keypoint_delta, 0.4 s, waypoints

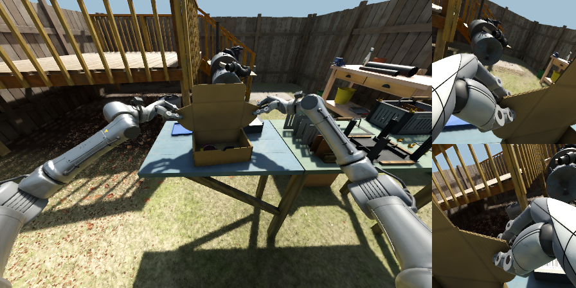R 182 275 646, -87 50 1, -12 -22 97, 0, tips 17 41 134, 25 57 136, 7 56 135, -11 55 131. L -161 274 601, 85 49 18, 8 22 -97, 0, tips 17 -41 134, 25 -56 136, 7 -56 134, -12 -54 132. Base. Head 0 36. Camera 459, 0 58 81, 100 0 0

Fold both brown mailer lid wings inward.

R509519420498494544500483540t501510497i498493497m500498499r500499500 L506519468499496516503485512t500489497i498508497m500501499r500503499 B500500500 E500500
